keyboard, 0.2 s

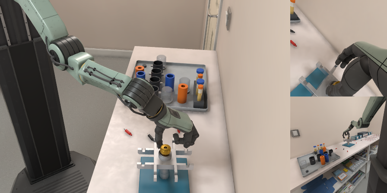R 98 736 760, -1 100 1, 98 1 19, 66, tips 22 9 149, 31 95 150, 9 95 150, -13 49 79. Base. Camera 883, 0 58 81, 100 0 0

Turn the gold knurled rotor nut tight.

> d16 r1 s6 x11 thumb 0 2 0
